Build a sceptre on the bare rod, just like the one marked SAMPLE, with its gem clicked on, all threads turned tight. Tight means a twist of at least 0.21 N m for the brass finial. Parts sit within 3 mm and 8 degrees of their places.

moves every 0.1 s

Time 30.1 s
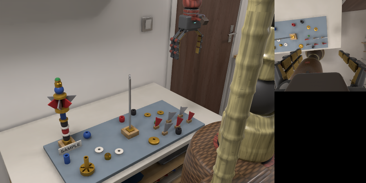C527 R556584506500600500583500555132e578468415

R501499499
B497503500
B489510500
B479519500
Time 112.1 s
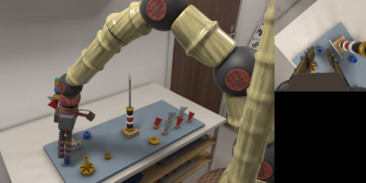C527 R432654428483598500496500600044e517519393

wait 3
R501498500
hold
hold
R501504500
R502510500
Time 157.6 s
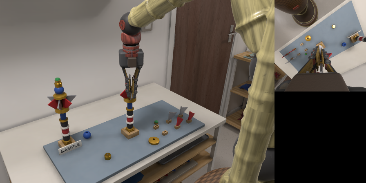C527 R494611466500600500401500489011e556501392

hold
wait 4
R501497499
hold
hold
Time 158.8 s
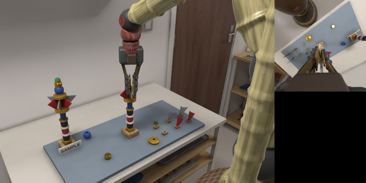C527 R494607466500600500400500492012e557500390

R517471506500529500500
R521481509500537500500
R522491510500540500500
R522501509500541500500
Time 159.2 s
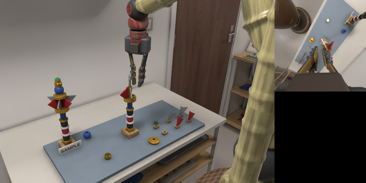C527 R502599469500600500408500539016e561499388

R522505509501541499500
R522508509501541499500
R522510509501541499500
R523512508500542500500
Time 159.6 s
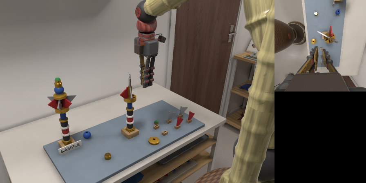C527 R510602473501600501445500583016e563499389

R523514508500542499500
R523515509500541499500
R522516509500541499500
R523516508500541499500
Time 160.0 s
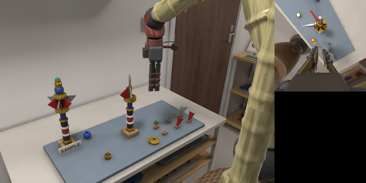C527 R519609477502600499501501600016e563500392

R522517508501541499500
R522518508501541499500
R522518508500541500500
R522518508500541500500
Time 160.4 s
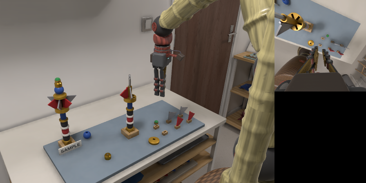C527 R527617480502600498556500583016e564502396

R522518508500542499500
R522519508500542499500
R522519508500541500500
R522520508500541500500
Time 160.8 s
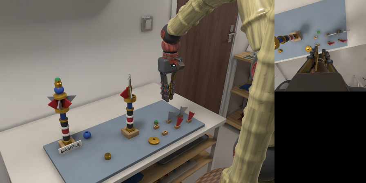C527 R536625484501600497593500537016e566504401

R521519508500541500500
R521520508500541499500
R521520508500541499500
R521521508500541500500
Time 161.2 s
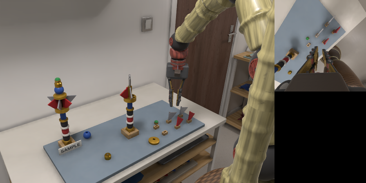C527 R545634488499600496598500480016e567507407

R522521508500541500500
R521523507500539500500
R518521507500535500500
R513518505501526500500
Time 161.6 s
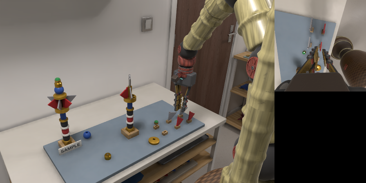C527 R553644491497600496573499431016e570510413

R508514502501517500500
R504507499501508500500
R501501499
hold
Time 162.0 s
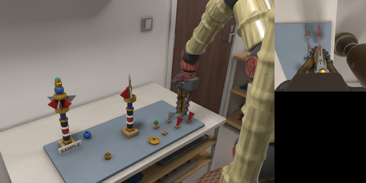C527 R555648492496600497561500421016e571512415

R499498499500500500500
hold
hold
hold
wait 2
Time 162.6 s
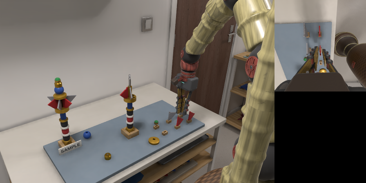C527 R555648492496600497561500421016e571512415

R500510498
R500520498500501500500
R500524498
R500518500
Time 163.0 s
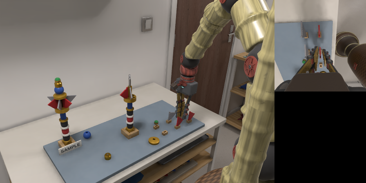C527 R555655492496600496560500420016e570515419

R500510499
hold
R500498498
hold
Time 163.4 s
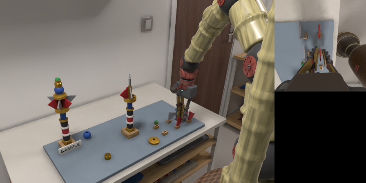C527 R555658492496600497560500420016e570516420

hold
hold
R499499499
hold
R499498499
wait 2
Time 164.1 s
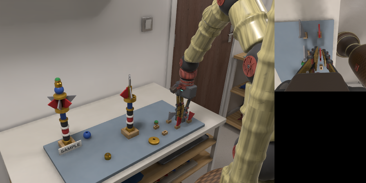C527 R555658492496600497560500420016e570516420

hold
R500499499500500501484
hold
hold
hold
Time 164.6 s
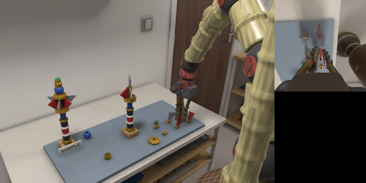C527 R555658492495600497560500420015e570516420

hold
hold
hold
hold
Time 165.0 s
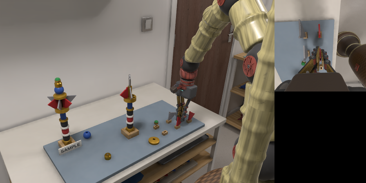C527 R555658492495600497560500420004e570516420

R500495499
R500491499
R500487499
R499485498
